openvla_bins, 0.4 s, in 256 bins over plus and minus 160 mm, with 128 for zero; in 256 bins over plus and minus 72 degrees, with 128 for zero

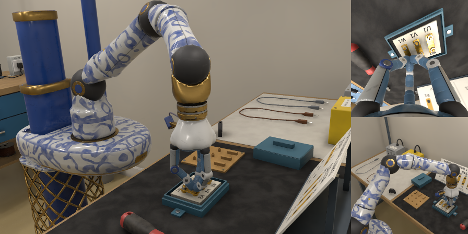R 41 141 702, 5 95 30, 100 -6 3, 0, tips 0 -5 145, 7 4 146, -6 4 145. Base. Camera 402, -5 -95 -31

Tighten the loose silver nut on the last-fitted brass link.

128 128 128 132 208 153 0 128 130 127 126 127 127 130 127 127 128 128 128
